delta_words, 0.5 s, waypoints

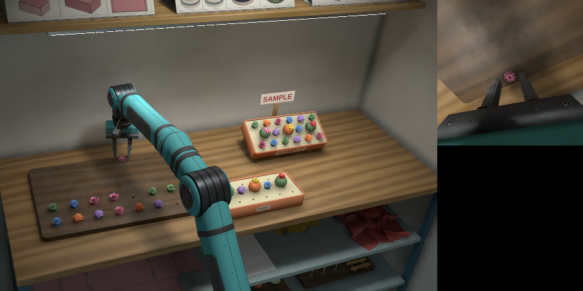R -234 1136 1677, 0 100 0, -99 0 -14, 38. Base. Camera 1190, 5 54 84, 100 -10 0

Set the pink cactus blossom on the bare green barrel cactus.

R right 1 down 12 away 1 tipaway 0 B500500500
